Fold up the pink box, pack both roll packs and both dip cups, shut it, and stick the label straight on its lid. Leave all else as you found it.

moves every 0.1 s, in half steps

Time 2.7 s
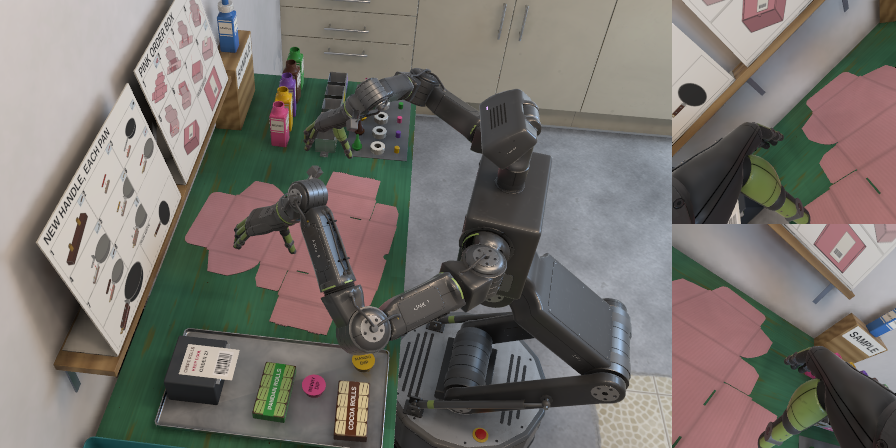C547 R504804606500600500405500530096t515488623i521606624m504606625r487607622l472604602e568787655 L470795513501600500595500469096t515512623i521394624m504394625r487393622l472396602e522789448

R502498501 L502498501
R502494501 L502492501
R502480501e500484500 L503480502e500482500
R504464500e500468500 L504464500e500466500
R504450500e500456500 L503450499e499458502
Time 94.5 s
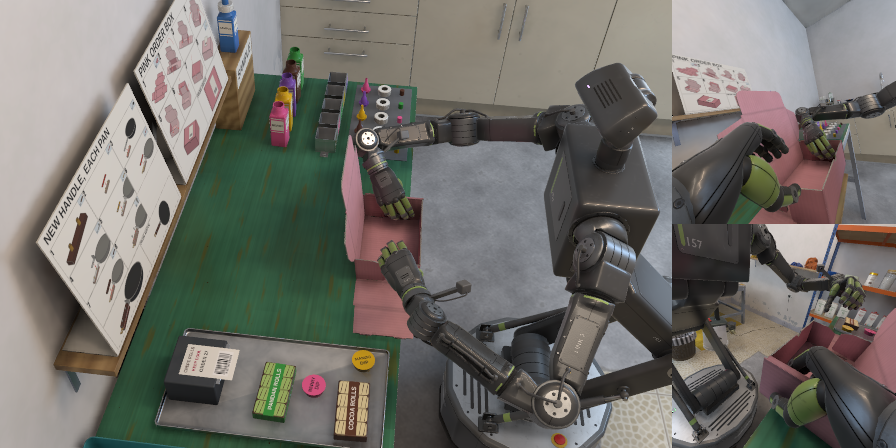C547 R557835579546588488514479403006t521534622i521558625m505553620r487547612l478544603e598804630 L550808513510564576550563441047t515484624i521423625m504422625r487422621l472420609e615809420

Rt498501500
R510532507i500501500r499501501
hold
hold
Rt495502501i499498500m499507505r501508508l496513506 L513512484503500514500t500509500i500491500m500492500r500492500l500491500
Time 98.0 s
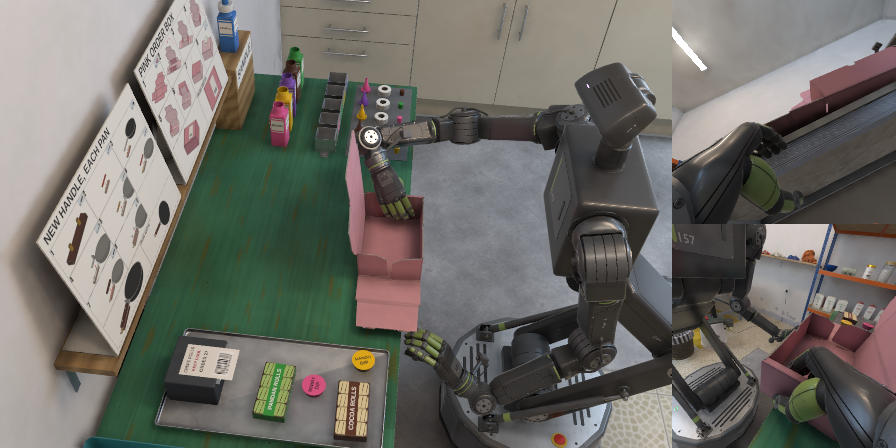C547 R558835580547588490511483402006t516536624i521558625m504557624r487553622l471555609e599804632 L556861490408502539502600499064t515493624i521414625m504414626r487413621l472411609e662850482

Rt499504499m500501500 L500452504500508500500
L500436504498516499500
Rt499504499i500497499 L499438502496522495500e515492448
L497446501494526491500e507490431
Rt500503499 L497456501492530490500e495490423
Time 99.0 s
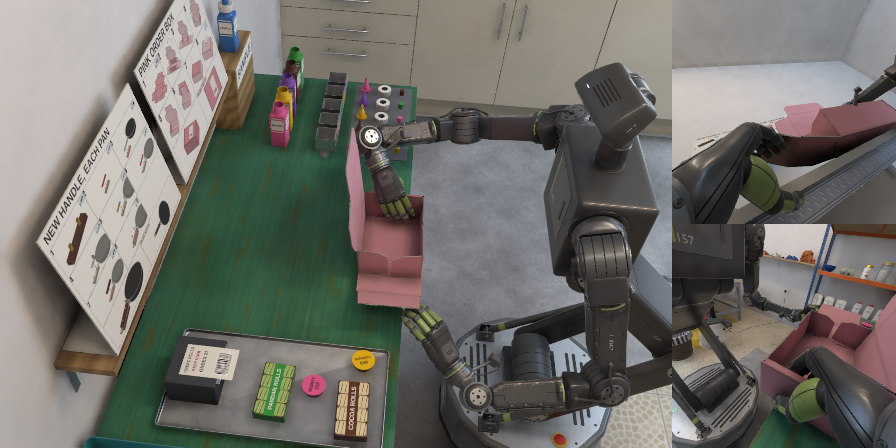C547 R558835581547588489509483402007t516535624i521558625m504557624r487552622l471555609e599804632 L555837491436522574514597482064t515493624i521414625m504414626r487413621l472411609e660844452

L492466502480528487500
R507518500t500504499 L491464503482528488500m500499499
Rt500503499i500497499 L491464503482526488500
Rt499502499i500498499 L490464505482528488500
Rm500501501 L486466510482528491500
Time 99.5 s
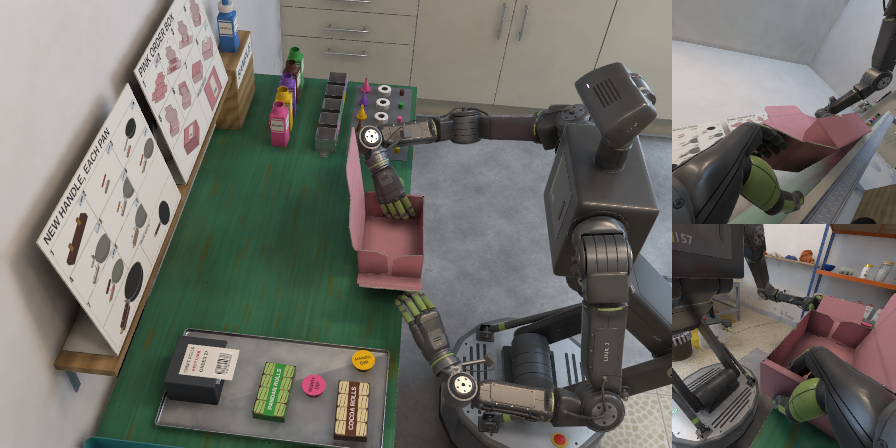C547 R558835581547588489509483402007t516535624i521558625m504557624r487552622l471555609e599804632 L554829492461542582517591461064t515493624i521414625m504414625r487413621l472411609e647834432

Rt499501500 L483468515483530494500
Rt500504499i500497499m500500501 L481466519484530495500e418458468
Rt500506499i500496499m500499500 L477466521483532496500m499499501
L478466524483532496500
Rt500504499i500497499 L479468532488530497500
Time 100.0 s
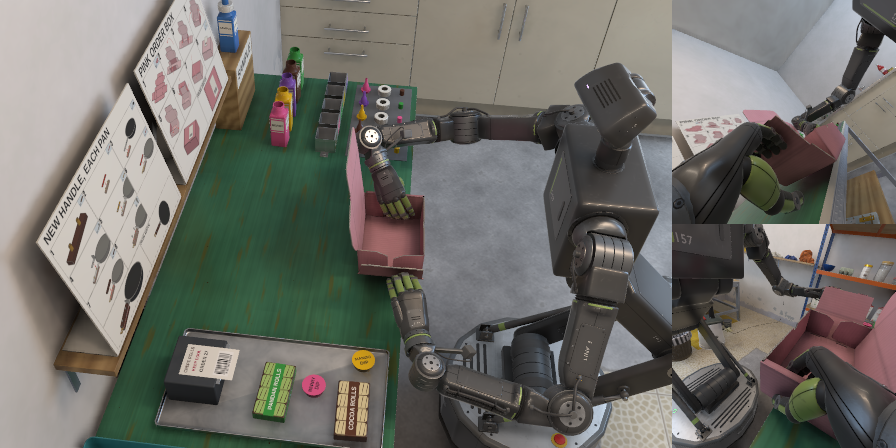C547 R558835581547588489509483402007t516535624i521557625m504558625r487552622l471555609e599804633 L550820497488557582506582444064t515493624i521414625m504414625r487413621l472411609e625823426

Rt499503499 L481470545492530497500m500498500
Rt499502500i500498500 L482472560496530500500
Rm500501500 L486478570497526501500
Rt499501500 L495488573503518499500
L503498573506508499500m500501500e474512536
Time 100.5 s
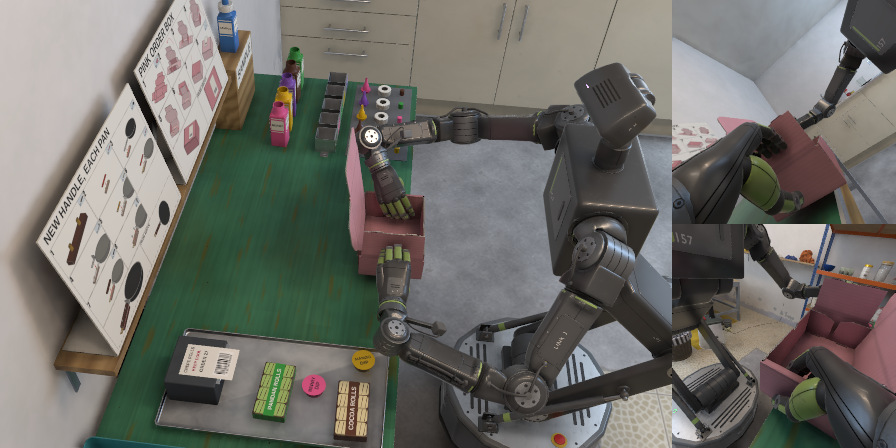C547 R558835580547588489509483402008t516535625i521558626m504558625r487552622l471555609e599804633 L547814513509559580492581441065t515493624i521415625m504413625r487413621l472411609e605822437

L507508566502502501500i500499500
L508516558492500502500
Ri500499499 L507520548479498503500m501498501
L503516535471498505500
L502510523466500504500m501498501
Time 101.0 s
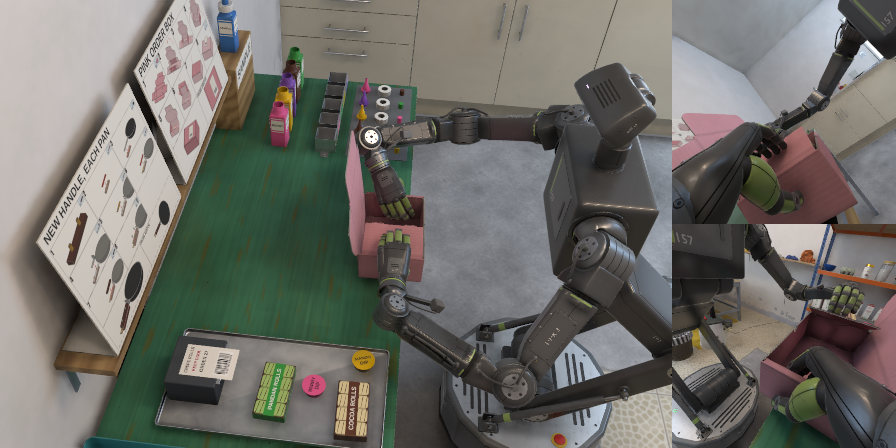C547 R558835580547588490510483402009t516533625i521557625m504558625r487552622l471555609e599804632 L548818526508568573491573432065t515493624i521414625m504414625r487413621l472411609e601822441

L502508518463500505500
L501508517463500505500
L501510517463500505500m499500500
L502510516463498505500
L503512514463498505500e470464502
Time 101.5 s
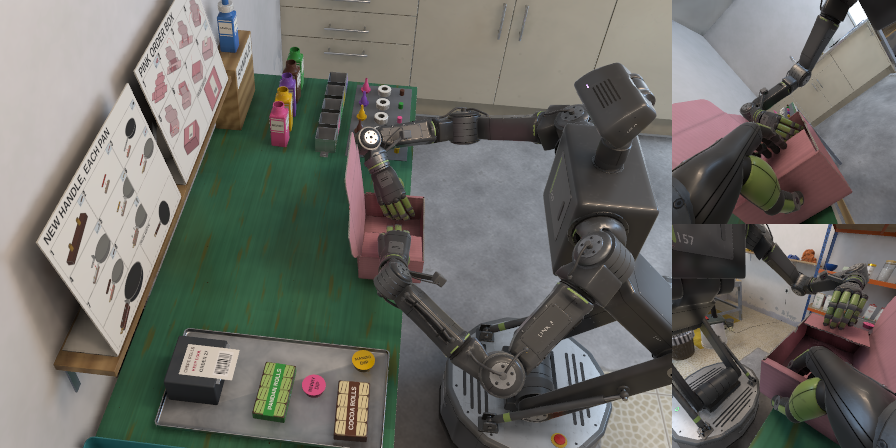C547 R558835580547588490511484402009t516533625i521557625m504558625r487552622l471555609e599804632 L548822530505589546488546412065t515493624i521414625m504413625r487413621l472411609e593813440

L501514513463500505500m500501500
L501514513465500503500t500499500
L502510511473500504500
L501504506486500503500
Lm500501500
